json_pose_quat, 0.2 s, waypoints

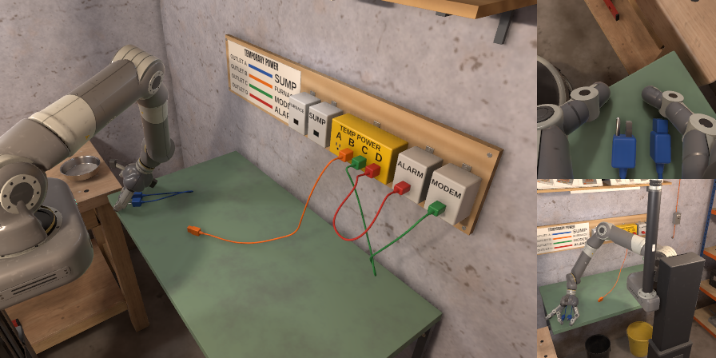R 313 510 22, -51 34 -79, 51 86 5, 35, tips 0 -31 176, 30 122 159, 0 28 178, -30 125 157. Camera 150 -733 887, 44 70 -57, 84 -54 -1
{"arm": {"position": [0.313, 0.510, 0.022], "rotation": [0.309, -0.241, -0.914, -0.106], "gripper": 0.035, "thumb": [0.000, -0.031, 0.176], "index": [0.030, 0.122, 0.159], "middle": [0.000, 0.028, 0.178], "ring": [-0.030, 0.125, 0.157]}}

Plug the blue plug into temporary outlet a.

{"arm": {"position": [0.328, 0.502, 0.022], "index": [0.030, 0.125, 0.157], "middle": [0.000, 0.029, 0.178]}}
